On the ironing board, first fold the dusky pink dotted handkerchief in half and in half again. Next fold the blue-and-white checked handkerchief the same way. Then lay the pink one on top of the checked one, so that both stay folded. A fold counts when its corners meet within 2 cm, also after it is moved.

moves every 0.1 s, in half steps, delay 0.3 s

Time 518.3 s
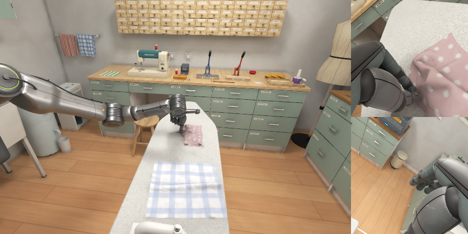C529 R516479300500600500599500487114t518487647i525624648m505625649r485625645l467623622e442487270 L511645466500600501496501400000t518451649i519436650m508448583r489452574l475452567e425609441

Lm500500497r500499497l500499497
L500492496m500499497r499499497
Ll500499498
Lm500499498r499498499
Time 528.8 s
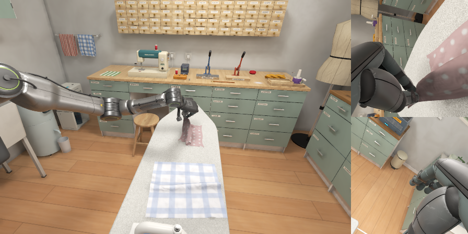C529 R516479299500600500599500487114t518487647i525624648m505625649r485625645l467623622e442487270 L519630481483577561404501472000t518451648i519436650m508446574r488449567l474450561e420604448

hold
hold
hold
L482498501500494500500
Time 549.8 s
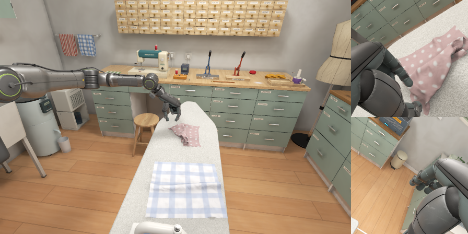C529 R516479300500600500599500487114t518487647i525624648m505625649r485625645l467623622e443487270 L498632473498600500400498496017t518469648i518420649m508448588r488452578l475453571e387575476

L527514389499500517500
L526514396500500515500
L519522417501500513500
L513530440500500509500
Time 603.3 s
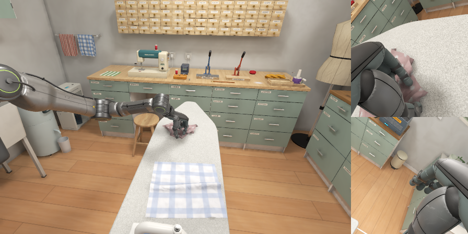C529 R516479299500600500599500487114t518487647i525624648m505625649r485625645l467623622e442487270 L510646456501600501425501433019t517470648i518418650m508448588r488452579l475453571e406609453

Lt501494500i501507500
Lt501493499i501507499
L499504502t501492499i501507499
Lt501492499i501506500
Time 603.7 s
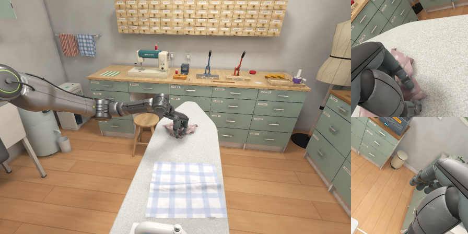C529 R516479299500600500599500487114t518487647i525624648m505625649r485625645l467623622e442487270 L510646456501600501425501433013t517467649i518426650m508448588r488452579l475453571e406609453

L499504502i500504500
L499504502t500494500i500505500
Lt500495500i500505500
Lt500494499i501506499
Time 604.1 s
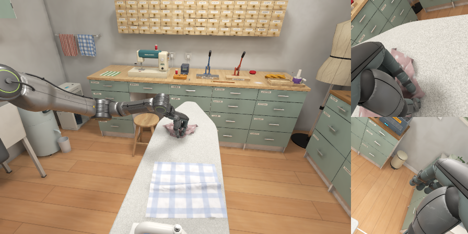C529 R516479299500600500599500487114t518487647i525624648m505625649r485625645l467623622e442487270 L511646456501600500425501433003t518461648i519434650m508448588r488452579l475453571e406608453

L499504502t500492499i501506498
hold
Lt500493499
L497500501t500492499i500502500
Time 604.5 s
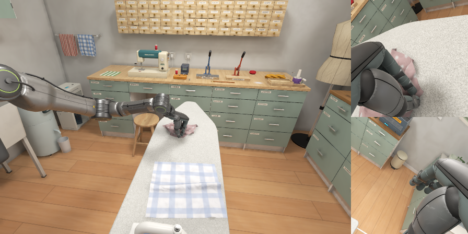C529 R516479299500600500599500487114t518487647i525624648m505625649r485625645l467623622e442487270 L511646456501600500425501433000t518458648i520440649m508448588r488452579l475453571e406608453

L497494501t500491499
L494482504
L491472505t500492499i500501500
L486460507t501491497i501506498m500500499r500500499l500500499
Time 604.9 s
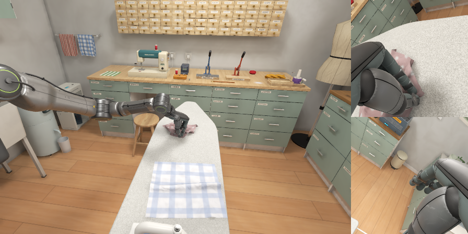C529 R516479299500600500599500487114t518487647i525624648m505625649r485625645l467623622e442487270 L511646457501600500425501433000t517455649i520439649m508448588r488452579l475453571e406608453

L483456508t502486495i502512496m500500496r500500496l500500497
L485456509t503482494i503516494
L488462508m500500496r500500496l501500497
L491472505m500500496r500500497l501499497
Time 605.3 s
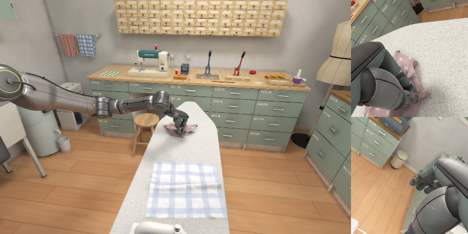C529 R516479300500600500599500487114t518487647i525624648m505625649r485625645l467623622e442487270 L510643458501600501425501433000t517452649i520439649m508448588r488452578l475453570e406606455

Lt501496498i499502499m500500496r500499497
Lt501496498m500500501r500499500l500499500
Lt501494498i500505499l500500501
Lt502494499m500500501
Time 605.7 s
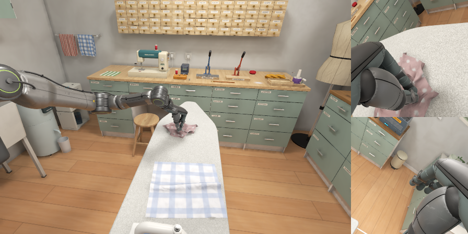C529 R516479299500600500599500487114t518487647i525624648m505625649r485625645l467623622e442487270 L508637459501600501425501433000t517451649i521439650m508448582r489452573l475453566e405602459

Lt501495499i501504499
Lt501498499i500501500m500500501r499500501l500501501
Lt501498499i500499500m500500503r499501503l500501502
Lt501497499i500501500m500500504l500501503
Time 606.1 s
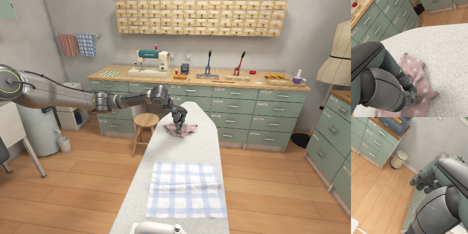C529 R516479299500600500599500487114t518487647i525624648m505625649r485625645l467623622e442487270 L508637459501600501425501433000t517452649i520438650m508448583r489451574l475452567e404601459

Lt501497499m500500503r500500503
Lm500500502
Lt501495498i501504499m499500500r501500500
Lt501494498m500500498r500500498l501499499
Lm500500497r500500497l501499498
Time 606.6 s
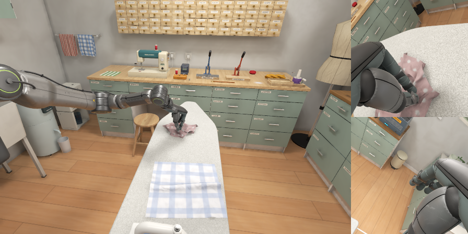C529 R516479299500600500599500487114t518487647i525624648m505625649r485625645l467623622e442487270 L508637459501600501425501433000t517452649i520438650m508448587r488452578l474454570e405601459

Lm500500497r500499497l500499497
L498498499500502500500t501496499i500503499m500500498l500500498
L498500499500506500500t501506500i499493501m500500501r500500501l500501500
L500502500500510500500t500519500i498481501m500500504r500500502l501501503
L500502500500512500500t501519500i498474500m500500505r500501504
L500502500500514500500t500517500m500500503l500500502
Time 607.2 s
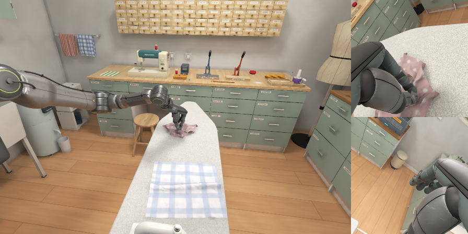C529 R516479299500600500599500487114t518487647i525624648m505625649r485625645l467623622e442487270 L508637459501600501425501434000t517452648i520438650m507448584r488451574l474452567e405601459

L500504500500514500500l500500502
L500504500500514500500l500500501
L500504500500514500500
L500504500500514500500
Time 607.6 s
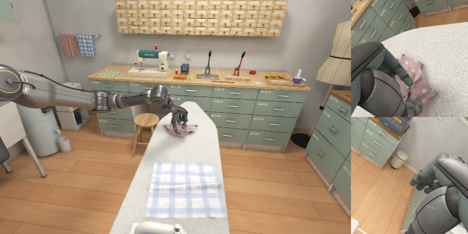C529 R516479299500600500599500487114t518487647i525624648m505625649r485625645l467623622e442487270 L509638459501600501422501438022t518472648i518415650m507448588r489452578l475454570e404601460

L500504500500514500500
L500504500500514500500
L500502500500516500500
L500502500500516500500t501499500
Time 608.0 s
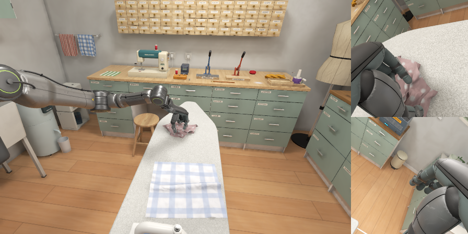C529 R516479299500600500599500487114t518487647i525624648m505625649r485625645l467623622e442487270 L509639459500600500417500444028t517476648i518412650m507448588r489452578l475454571e403600461

L502502501500514500500
L502504501500514500500
L500504500500514500500
L500504500498516499500
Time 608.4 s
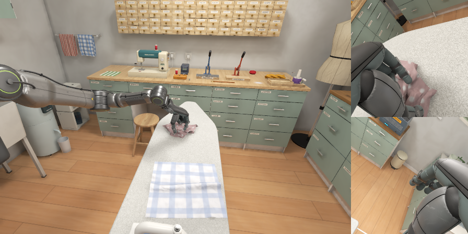C529 R516479299500600500599500487114t518487647i525624648m505625649r485625645l467623622e442487270 L509640460500600501413500451028t518476648i518412650m507448588r489452578l475454571e402599461

L501504498498516499500
L500504500500516500500
L500506500500512500500
L498508499500508500500
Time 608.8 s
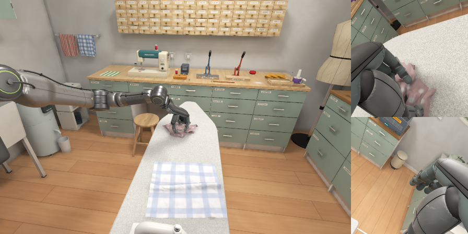C529 R516479299500600500599500487114t518487647i525624648m505625649r485625645l467623622e442487270 L510641460500600500409500458027t518475648i518412650m507448588r489452578l475454571e401599462

L499510497
L499512497i500501500
L498512499
L498512499
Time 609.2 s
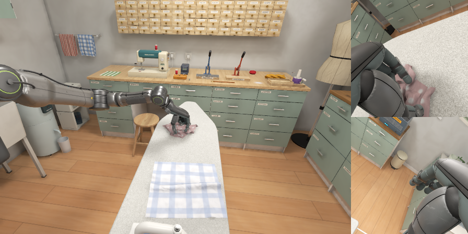C529 R516479299500600500599500487114t518487647i525624648m505625649r485625645l467623622e442487270 L510642460500600500406500465027t518475648i518412650m507448588r489452578l475454571e401598462

L498512499
L496512498
hold
L496502498
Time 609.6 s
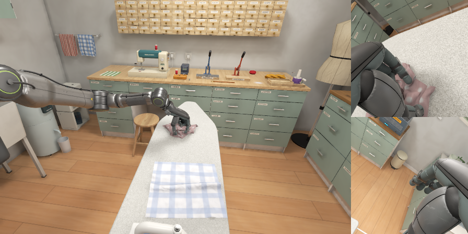C529 R516479299500600500599500487114t518487647i525624648m505625649r485625645l467623622e442487270 L511645460500600500406500466027t518475648i518413650m507448588r489452578l475454571e401600462

hold
hold
L496502498t500497500i500504500
L496504498t500494500i500506500
